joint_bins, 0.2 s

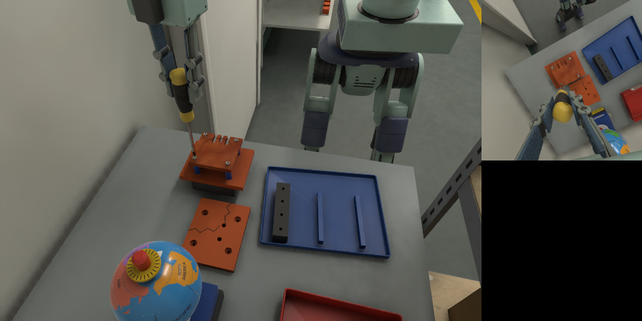R joints 44 40 2 67 -1 72 156, 474 -412 274, 0 -1 -100, 31 95 -1, 32. Torso joints 397. Base. Camera 902 -241 589, -65 -12 -75, -14 99 -3

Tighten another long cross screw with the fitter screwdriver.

139 128 146 129 116 128 50 43 127 128 128 128
